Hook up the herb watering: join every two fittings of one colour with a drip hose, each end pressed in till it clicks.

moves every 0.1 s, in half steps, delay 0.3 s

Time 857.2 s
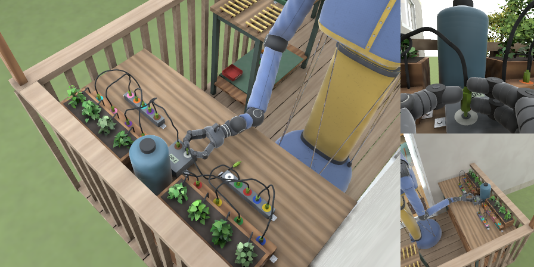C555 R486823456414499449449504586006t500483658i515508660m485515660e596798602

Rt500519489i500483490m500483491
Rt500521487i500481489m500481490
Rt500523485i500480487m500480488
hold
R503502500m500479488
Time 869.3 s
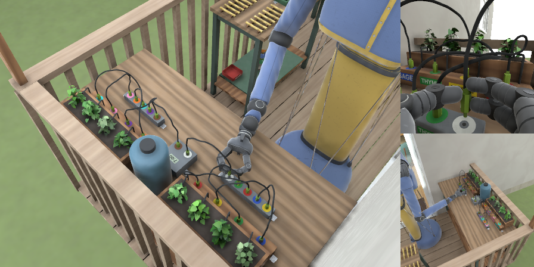C555 R530824429461503408408502539006t500482659i515507661m485514660e603798610

R501504496
R500504494
R500504494
R501504496
R503506500t500520488i500482489m500484492
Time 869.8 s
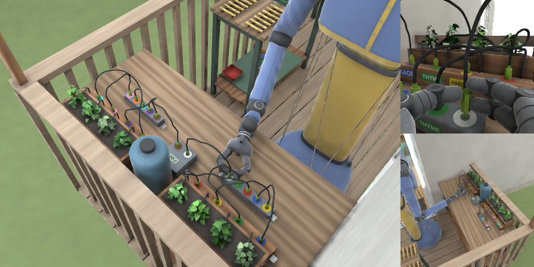C555 R531826429462503408408503538006t500482659i515507661m485514660e602798610

Rt500522486i500480487m500482491
Rt500524484i500478485m500481489
R503504500
hold
hold
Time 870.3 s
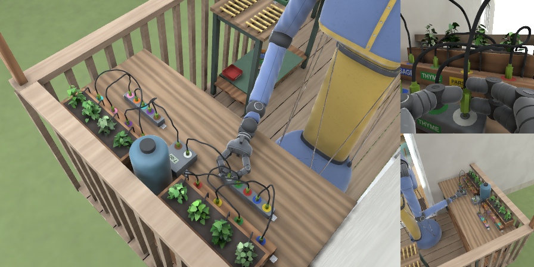C555 R530827429462503408408503538005t500482659i515507661m485514659e602799609

R503510500
R501516501
R501522501
R503524500
R504528501501500501500
R504534501503500503500
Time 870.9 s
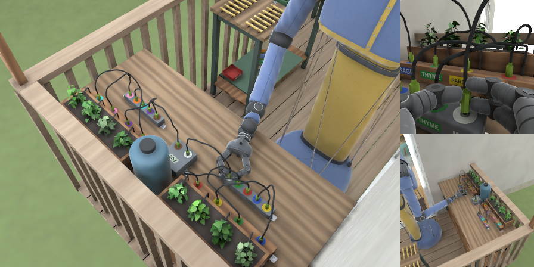C555 R530828429462503408408503538005t500482659i515507661m485514659e602799609

R503534500503500503500
R501526499501500504500
R501516499
R501506499
R501500499
